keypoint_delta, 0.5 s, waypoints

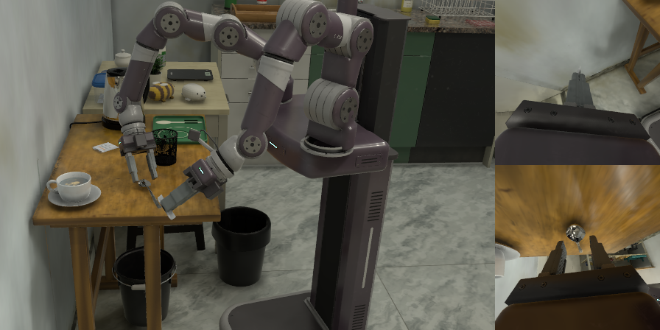R -262 725 1492, 29 80 -53, 88 0 48, 45. L -143 599 1102, -77 61 -16, 27 54 80, 0. Base. Camera 1512, 2 41 91, 100 -4 0

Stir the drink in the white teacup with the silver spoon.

R542461422448547603447545604 L501500499 B500500500
